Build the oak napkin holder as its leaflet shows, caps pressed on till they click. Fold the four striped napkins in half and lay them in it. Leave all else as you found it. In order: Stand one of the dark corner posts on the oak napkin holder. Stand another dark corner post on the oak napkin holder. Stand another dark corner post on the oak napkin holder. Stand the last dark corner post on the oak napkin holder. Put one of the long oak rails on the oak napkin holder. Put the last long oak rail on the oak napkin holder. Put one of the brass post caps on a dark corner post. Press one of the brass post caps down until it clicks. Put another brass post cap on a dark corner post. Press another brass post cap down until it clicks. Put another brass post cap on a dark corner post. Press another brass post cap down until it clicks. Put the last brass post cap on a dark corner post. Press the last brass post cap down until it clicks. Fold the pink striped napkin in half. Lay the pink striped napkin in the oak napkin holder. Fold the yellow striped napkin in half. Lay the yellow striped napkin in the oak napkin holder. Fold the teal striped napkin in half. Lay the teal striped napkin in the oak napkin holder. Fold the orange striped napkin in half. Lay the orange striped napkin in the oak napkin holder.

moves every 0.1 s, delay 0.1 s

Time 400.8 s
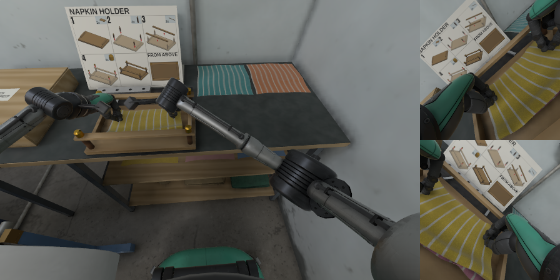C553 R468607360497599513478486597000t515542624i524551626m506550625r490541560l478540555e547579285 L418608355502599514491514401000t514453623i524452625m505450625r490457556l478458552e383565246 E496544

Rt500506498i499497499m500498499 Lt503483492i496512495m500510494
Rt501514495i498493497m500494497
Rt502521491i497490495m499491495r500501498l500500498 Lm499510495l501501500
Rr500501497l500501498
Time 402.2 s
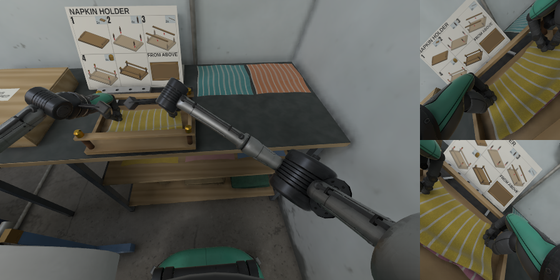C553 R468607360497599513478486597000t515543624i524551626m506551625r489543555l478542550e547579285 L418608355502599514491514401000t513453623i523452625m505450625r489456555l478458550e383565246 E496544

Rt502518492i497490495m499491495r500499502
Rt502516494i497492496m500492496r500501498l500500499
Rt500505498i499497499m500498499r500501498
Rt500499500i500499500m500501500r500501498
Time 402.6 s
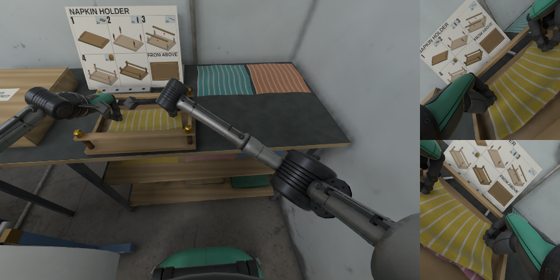C553 R468607360497599513478486597000t515545623i524551625m506549624r490543557l478541552e547579285 L418608355502599514491514401000t513453623i523452625m505450625r489456555l478458550e383565246 E496544

Rr500499501l501500501
Rt500501500r500499502l501499502
Rt501510497i498495498m500496498r500499503l501499503
Rt502517493i497491496m499492496r500500501l501500501
Rt502518492i497490496m499491496r500501499l500501499
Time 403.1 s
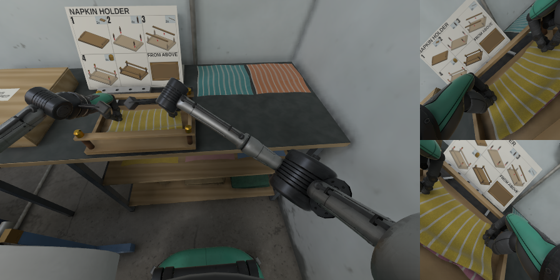C553 R468607360497599513478486597000t515545623i524551626m506550624r490542559l478540553e547579285 L418608355502599514491514401000t513453623i523452625m505450625r489456555l478458550e383565246 E496544

Rt501508496i498494498m500496498r500501497l500501498
Rt500498500i500499500m501501501l500501498
Rr500500499l500500499
Rr500499501l501499501
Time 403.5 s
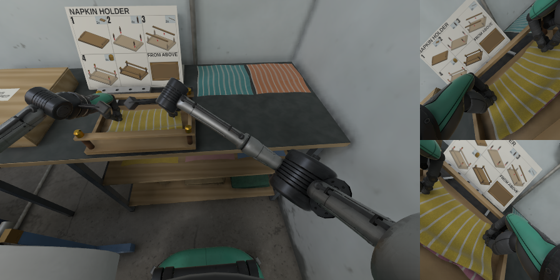C553 R468607360497599513478486597000t515545623i524551626m505549624r490543557l478541552e547579285 L418608355502599514491514401000t513453623i523452625m505450625r489456555l478458550e383565246 E496544

Rr500499503l501499502
Rl501499503
Rr500500502
Rr500500501
hold
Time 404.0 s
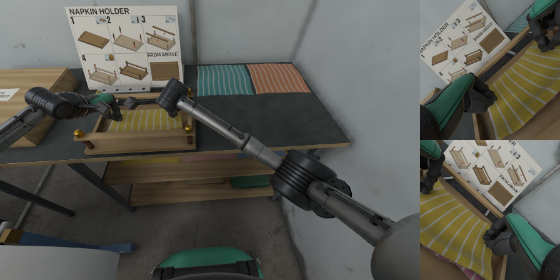C553 R468607360497599513478486597000t515543623i525551626m505550625r490542560l479540554e547579285 L418608355502599514491514401000t513453623i523452625m505450625r489456555l478458550e383565246 E496544

hold
hold
Rr500500501
hold
hold
Ri499498499
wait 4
R500500500
R500501500 L500501499
R500501499t500502500e502498502
R500501498t501509497i498495498m500496498 L500501499
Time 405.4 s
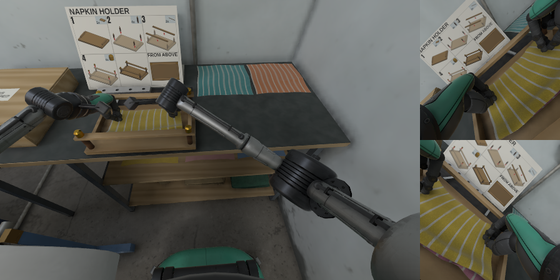C553 R468608360497599513478486597000t515543623i524551625m505550625r490542561l479540554e547579285 L418608355502599514491514401000t513453623i523452625m505450625r489456555l478458550e383565246 E496544

R500500498t502516493i497491496m500492495r500500499 L500501498
R500500496t502519493i496490496m500491495r500501497l500501498 L500501496
R500500496 L500501496
R500500496t502516493i497490496l500501498 L500501496
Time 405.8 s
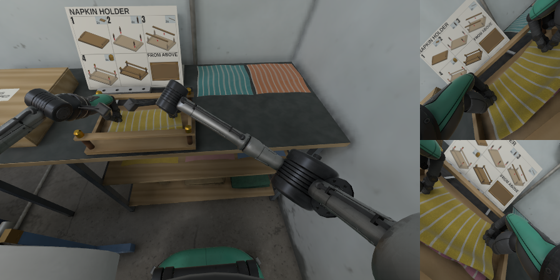C553 R468608358497599513478486597000t515547622i523551626m505549624r490542559l478541553e547579285 L418608354502599514491515402000t513453623i523452625m505450625r489456555l478458550e383565245 E496544

R500500497t502516493r500500498l500501498 L501501496499500500500
R500500497i498488495 L501501496
hold
Rr500501499
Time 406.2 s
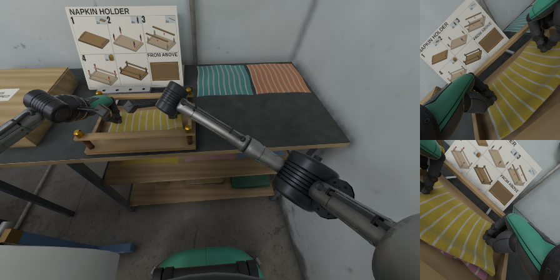C553 R468608357497599514478486597000t515548623i525551626m505549624r490543557l478542551e548580285 L418608353502599514491514401000t513453623i523452625m504450625r489456555l478458550e382564244 E496544

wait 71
L500499500
L500497500
L500494500
L500491500
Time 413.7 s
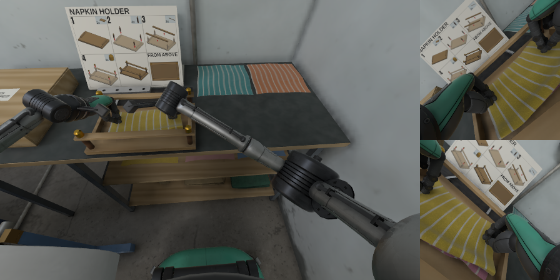C553 R468608357497599513478486597000t515548623i525550625m505549624r490543556l478542551e548580285 L418608353502599514491514401000t513453623i523452625m504450625r489456555l478458550e382564244 E496544

R501499499 L500489501
L500487502
L500483504
L500480506t503489495i499506497m501507496r500500499l500499500
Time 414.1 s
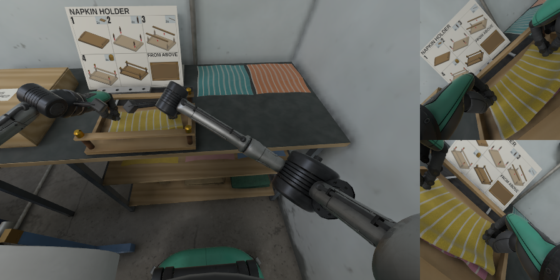C553 R468608357497599513478486597000t515548623i525550625m505549624r490543556l478542551e548580285 L418604353502599514491514401000t513453623i523452625m504450625r489456555l478458550e382563245 E496544

R500500500 L499479506t502497498i501502499m501503498r500499498l500499499
L499479506t501502500i501499500m501500500r501500500l500499500
L500483504i501500500m500501500r500501503l501501502
L500487503r500502504l501502504
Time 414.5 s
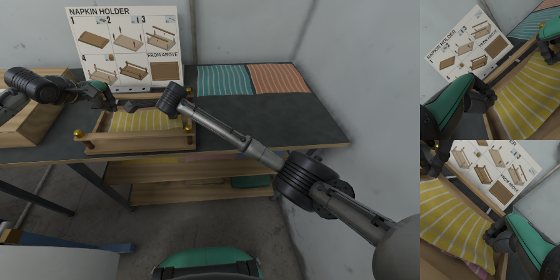C553 R468608357497599513478486597000t515548623i525550625m505549624r490543556l478542551e548580285 L418595355502599514491514401000t514454623i524451625m506449625r490456554l478457550e382562247 E496544

Lr500502504
L500497501i499500500m499501499
Lt500500499i499500500l501500501
Lr500500501
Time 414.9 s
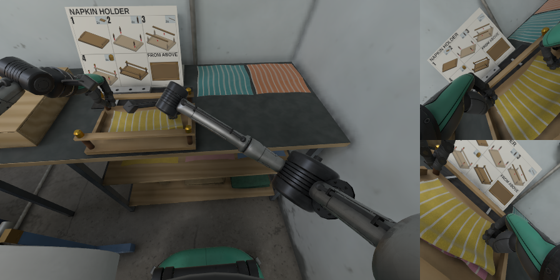C553 R468608357497599513478486597000t515548623i525550625m505549624r490543556l478542551e548580285 L418592356502599514491514401000t514455623i525450625m505449626r490459559l478459554e383561249 E496544

hold
Ll500500501
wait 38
Li500501500
hold
hold
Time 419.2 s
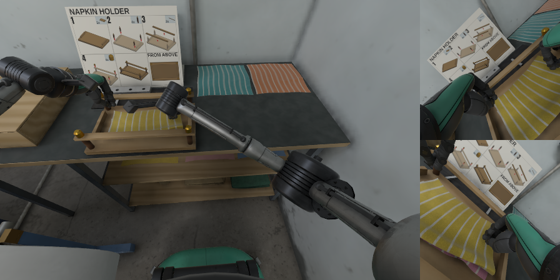C553 R468608357497599513478486597000t515548623i525550625m505549624r490543556l478542551e548580285 L418592356502599514491514401000t514456622i524450626m505449625r490458560l478459555e383561249 E496544

Lt500499500m501501500
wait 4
R500500500
R500501500
R500501499
R500501497
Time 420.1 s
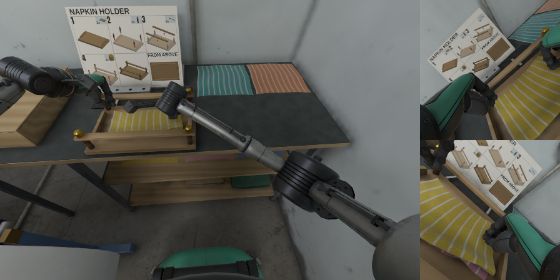C553 R468608357497599513478486597000t515548623i525550625m505549624r490543556l478542551e548580285 L418592356502599514491514401000t514456622i525450626m505449625r490458560l478459555e383561249 E496544

R500500496
R501500496
R501500496
R500500496 Lm499500500
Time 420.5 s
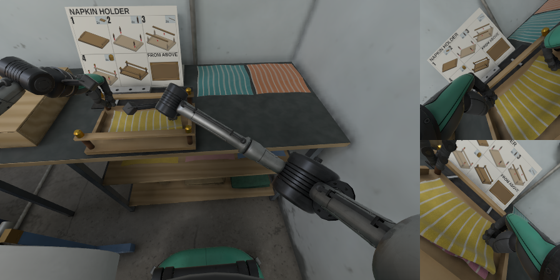C553 R468608356497599513478486597000t515548623i525550625m505549624r490543556l478542551e548581284 L418592356502599514491514401000t514456622i525450626m505449625r490458560l478459555e383561249 E496544

R500500496
R501500496
R501498497
R500496498
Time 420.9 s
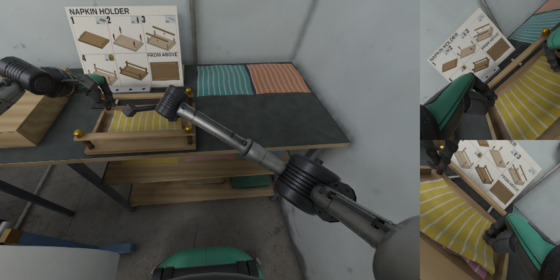C553 R468608354497599513478486597000t515548623i525550625m505549624r490543556l478542551e549581284 L418592356502599514491514401000t514456622i525450626m504449626r490458560l478459555e383561249 E496544

R500493499 Lt501499500
R500491500 Lm501501500
R500488501
R500486502
